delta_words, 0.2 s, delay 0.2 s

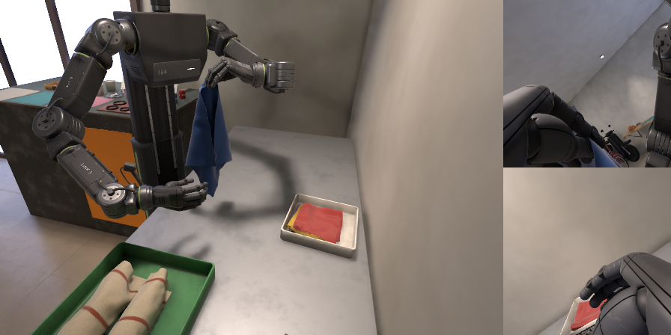R -135 398 638, 63 9 77, 78 -9 -62, 41, tips 13 13 105, 17 66 106, 3 66 105, -10 66 102, -23 67 92. L -109 161 770, -82 56 -11, 54 82 20, 0, tips 11 -41 104, 20 -43 106, 1 -41 106, -10 -38 102, -23 -39 92. Base. Camera 1383, 1 48 88, 100 -3 0

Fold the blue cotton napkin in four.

R up 1 away 4 ccw 2 open 1t500500500i500500500m500499501l500500500 L left 2 down 1 away 3 cw 1t505476488i496516493m503509495 B500500500
